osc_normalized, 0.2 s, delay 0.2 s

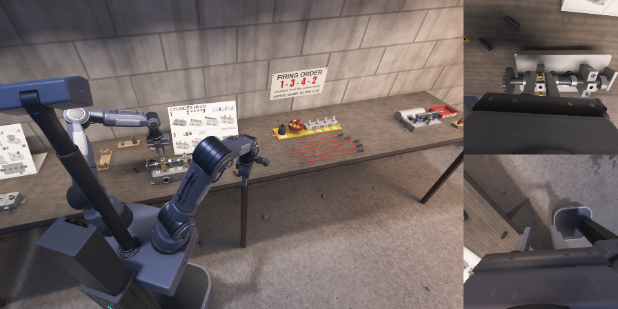R 382 -387 185, 0 0 -100, -100 -1 0, 40. L 478 117 145, 0 1 -100, 42 -91 -1, 19. Base. Camera -348 -550 1037, 70 22 -68, 28 -96 -2

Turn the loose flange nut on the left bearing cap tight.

[0.000, 0.000, 0.000, 0.000, 0.000, 0.000, 0.28, 0.000, 0.000, 0.000, 0.000, 0.000, 0.000, 0.65, 0.000, 0.000, 0.000]
